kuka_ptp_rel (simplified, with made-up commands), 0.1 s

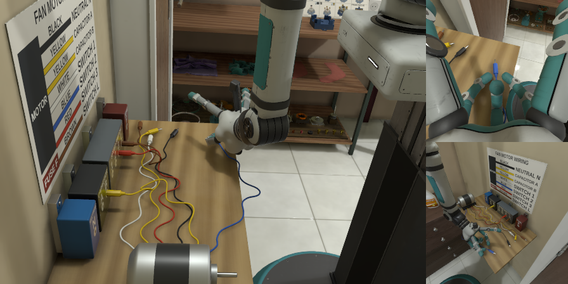R joints -32 60 122 102 -56 146, 426 -10 44, 26 -79 -56, -70 24 -67, 89, tips 0 -119 127, 112 -36 129, 11 15 147, 12 -17 93, -17 -6 146. Torso joints 863. Base. Camera 492 847 556, -4 -85 -53, -100 1 7

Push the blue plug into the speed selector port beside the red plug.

PTP_REL {A1 0.85, A2 0.74, A3 0.03, A4 -2.34, A5 0.05, A6 0.89}
